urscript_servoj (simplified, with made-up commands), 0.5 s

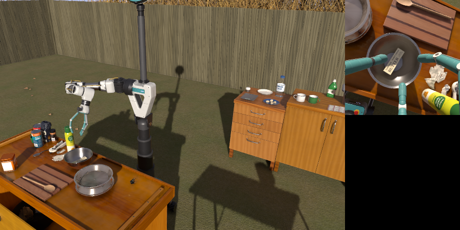R joints 84 62 -71 123 -110 91 -19, 507 -222 1160, 46 -3 -89, -20 -98 -7, 62, tips 0 -37 200, 33 19 199, -32 19 200. Torso joints 484. Base. Camera 1668 1125 2081, -80 -41 -42, -46 89 1
servoj([1.4689, 1.0872, -1.2346, 2.1536, -1.9116, 1.5901, -0.3362])
rq_move(165)
set_thumb([0.000, -0.037, 0.200])
set_index([0.033, 0.019, 0.199])
set_middle([-0.032, 0.019, 0.200])
set_torso([0.484])
set_base([0.000, 0.000, 0.0000])

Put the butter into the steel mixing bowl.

servoj([1.4751, 1.1302, -1.2044, 2.1954, -1.8942, 1.5568, -0.3420])
set_index([0.032, 0.019, 0.199])
set_middle([-0.033, 0.019, 0.199])
set_base([0.000, 0.000, -0.0003])
